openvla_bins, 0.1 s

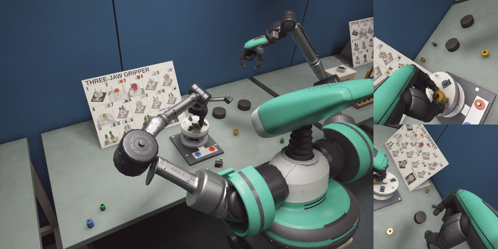R 256 -234 1120, -2 79 62, -87 -31 37, 21, tips 16 22 125, 15 71 126, 6 44 74, -10 40 66, -22 39 60. L 57 -11 1118, -1 78 62, -3 62 -78, 9, tips 15 -31 124, 15 -66 125, 6 -45 63, -11 -42 56, -22 -42 51. Base. Camera 840, 2 -78 -62

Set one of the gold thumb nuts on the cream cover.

128 128 128 128 128 128 54 128 128 128 128 128 128 128 128 128 128 128 128 128 128 128 128 129 129 128 128 128 0 128 128 128 128 128 128 128 128 128 128 128 128 128 128 128 128 128 128
